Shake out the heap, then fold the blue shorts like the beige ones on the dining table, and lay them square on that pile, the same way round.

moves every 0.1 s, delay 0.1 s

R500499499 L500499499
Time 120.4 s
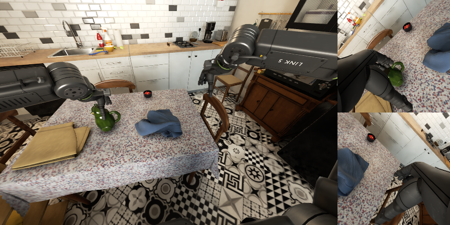C541 R538560357500600500481500598081t513490603i518589604m503590605r489590602l476588586e604522289 L434577343500600500519500402080t513510603i518411604m503410605r489410602l476412586e387528263 E489541

E510502
E534505
E568511
E601516
E622520
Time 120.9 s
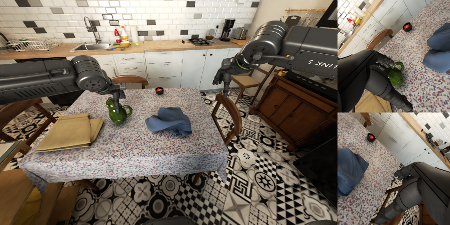C543 R558559350500600500497500600081t513490603i518589604m503590605r489590602l476588586e612521272 L453576352500600500503500400080t513510603i518411604m503410605r489410602l476412586e393528282 E498543

E628521
E615519
E586514
hold
hold
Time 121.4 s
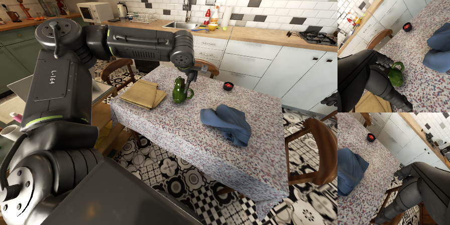C548 R614557299500600500552500585081t513490603i518589604m503590605r489590602l476588586e616520204 L528574359500600500448500415080t513510603i518411604m503410605r489410602l476412586e439526333 E532548

hold
hold
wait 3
E495500
E475500
E443500
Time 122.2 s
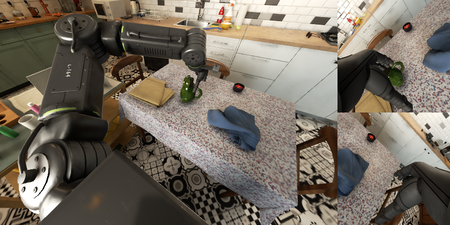C549 R617557294500600500556500583081t513490603i518589604m503590605r489590602l476588586e615519199 L533574357500600500444500417080t513510603i518411604m503410605r489410602l476412586e444526335 E534549

E409500
E386500
E381500
E395500
E426500
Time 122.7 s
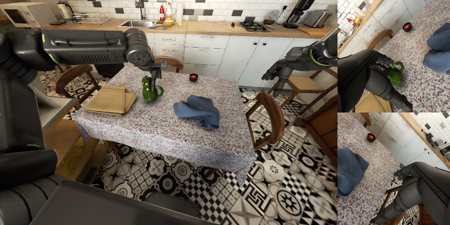C549 R580557337500600500516500599081t513490603i518589604m503590605r489590602l476588586e618519251 L477574360500600500484500401080t513510603i518411604m503410605r489410602l476412586e405526302 E509549

hold
hold
hold
hold
hold
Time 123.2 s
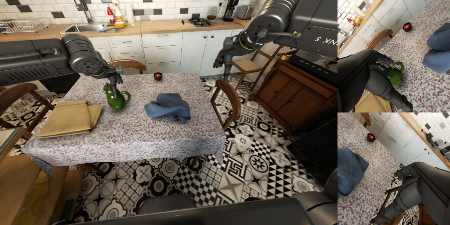C549 R550557354500600500490500600081t513490603i518589604m503590605r489590602l476588586e609519280 L446574350500600500510500400080t513510603i518411604m503410605r489410602l476412586e390526276 E494549

hold
R499501498
R496506497502500500500
R492514495503500500500
R487525493505500501500
R482535491507500501500
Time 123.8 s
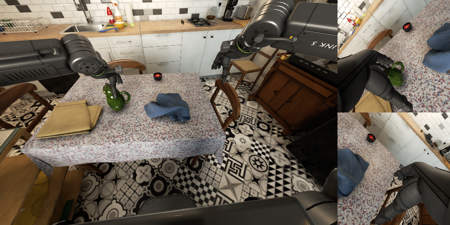C549 R549560354500600502490498600081t513490603i518589604m503590605r489590602l476588586e609520280 L445574350500600500510500400080t513510603i518411604m503410605r489410602l476412586e390526276 E494549

R477543489509500501500
R474550487511500501500
R472553486511499501500e495520519
R471555486512499502500e491524524
R470555486512499502500
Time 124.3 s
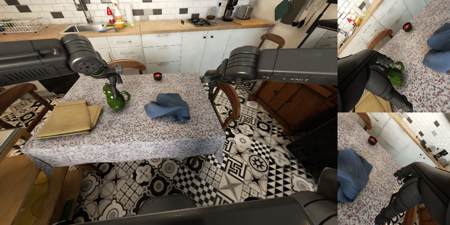C549 R540577350500599514491486599081t513490603i518589604m503590605r489590602l476588586e609525284 L445574350500600500510500400080t513510603i518411604m503410605r489410602l476412586e390526276 E494549

R470555486512500502500
R470555486512500502500
R470555486512500502500
R472552487511499502500
R471548486510499503500e450503538
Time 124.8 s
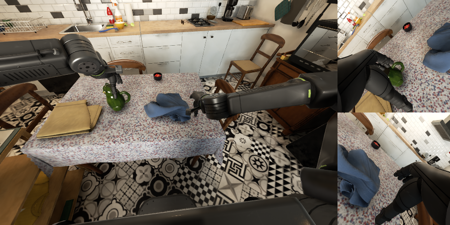C549 R529599346498596529491470595081t513490603i518589604m503590605r489590602l476588586e602535296 L445574350500600500510500400080t513510603i518411604m503410605r489410602l476412586e390526276 E494549

R476539488508499502500e420461537
R483528492506500500500e416450530
R492515497e438462517
R498506499502502499500e467482507
hold
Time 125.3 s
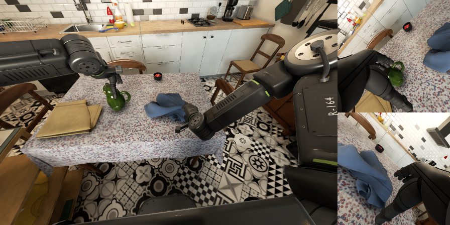C549 R521612343497592538491462592081t513490603i518589604m503590605r489590602l476588586e579528309 L446574350500600500510500400080t513510603i518411604m503410605r489410602l476412586e391526276 E494549

hold
hold
hold
hold
hold
